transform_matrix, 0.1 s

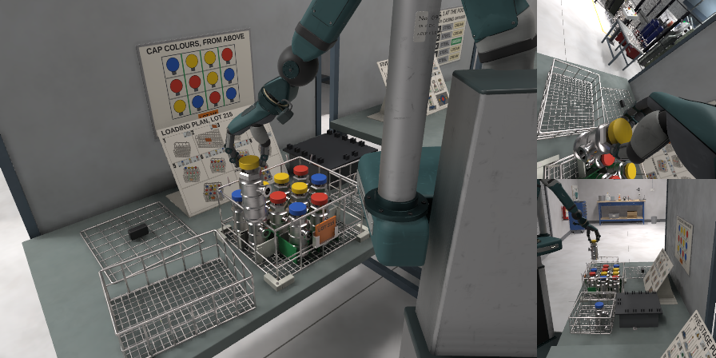R 214 421 1083, 12 -2 -99, 21 98 1, 37, tips 15 20 124, 24 73 126, 6 70 125. Base. Camera -559 307 1443, 88 9 -46, 7 -100 -6
matrix: -0.970 0.209 0.120 0.214 0.209 0.978 -0.019 0.421 -0.121 0.007 -0.993 1.083; gripper: 0.037; thumb: 0.015 0.020 0.124; index: 0.024 0.073 0.126; middle: 0.006 0.070 0.125
base: 0.000 0.000 0.000

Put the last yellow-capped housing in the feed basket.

matrix: -0.949 0.294 0.115 0.243 0.291 0.956 -0.039 0.391 -0.122 -0.004 -0.993 1.084; gripper: 0.022; thumb: 0.017 0.042 0.119; index: 0.022 0.060 0.123; middle: 0.006 0.062 0.122
